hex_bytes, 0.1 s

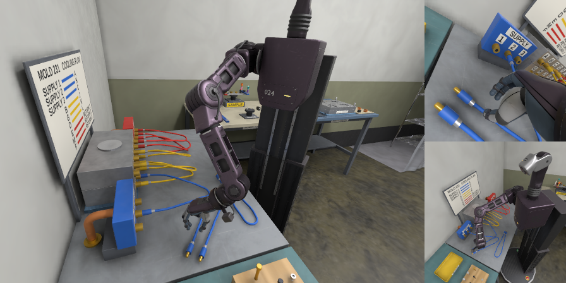R -19 519 445, -9 99 -5, -97 -7 22, 25, tips 13 21 104, 20 59 105, 5 58 105, -8 34 56, -18 33 50. Base. Camera 572, 3 44 90, 100 -7 0

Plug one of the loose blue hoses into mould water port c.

82F80082F80683A7F5AE4800800800800800800800800800800800800800800800800800800
